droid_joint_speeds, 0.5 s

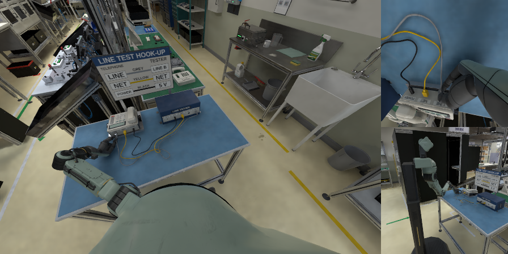R joints -52 36 67 -48 -89 -104, 647 365 53, 88 -47 -6, -2 9 -100, 0, tips 20 42 148, 22 69 150, 8 54 76, -13 52 67. Torso joints 620. Base. Head -12 50. Camera 105 -15 716, 63 -13 -77, -20 -98 0

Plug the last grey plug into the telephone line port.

[0.01, 0.03, -0.05, 0.01, 0.03, 0.01, 1.00, 0.000, 0.000, 0.000, 0.000, 0.000, 0.000, 0.000, 0.000, 0.000, 0.000, 0.000, 0.000, 0.000, 0.000, 0.000, 0.000, 0.00, 0.00]
